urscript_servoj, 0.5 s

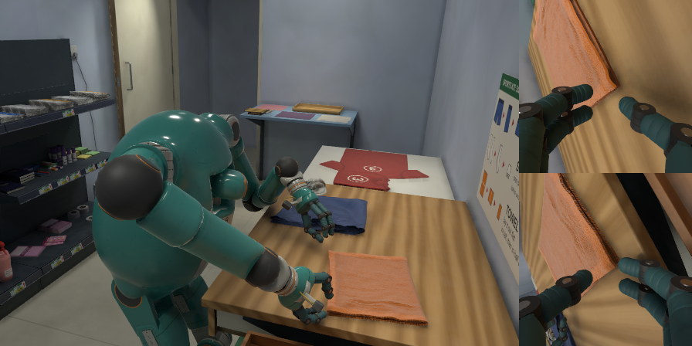R joints 111 90 -128 126 -2 -1 -94, 450 -206 904, 45 61 -65, -40 -52 -76, 24, tips 0 -21 145, 12 20 146, -12 20 146. L joints 22 29 -15 144 31 -87 10, 404 105 912, 60 -46 -65, -51 40 -76, 24, tips 0 22 145, 12 -20 147, -12 -20 147. Torso joints 459. Base. Camera 526 -999 1476, -26 91 -33, 96 29 3
servoj([1.9306, 1.5625, -2.2387, 2.1925, -0.0300, -0.0189, -1.6373]) # right
rq_move(206) # right
set_thumb([0.000, -0.021, 0.145]) # right
set_index([0.012, 0.020, 0.146]) # right
set_middle([-0.012, 0.020, 0.146]) # right
servoj([0.3778, 0.5018, -0.2607, 2.5180, 0.5388, -1.5112, 0.1830]) # left
rq_move(206) # left
set_thumb([0.000, 0.022, 0.145]) # left
set_index([0.012, -0.020, 0.147]) # left
set_middle([-0.012, -0.020, 0.147]) # left
set_torso([0.459])
set_base([0.000, 0.000, 0.0000])

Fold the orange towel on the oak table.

servoj([1.9105, 1.5632, -2.2218, 2.1753, -0.0318, -0.0018, -1.6375]) # right
rq_move(205) # right
set_index([0.012, 0.021, 0.147]) # right
servoj([0.3912, 0.4955, -0.2715, 2.5069, 0.5309, -1.5171, 0.1863]) # left
set_thumb([0.000, 0.022, 0.146]) # left
set_base([-0.021, 0.022, 0.0019])
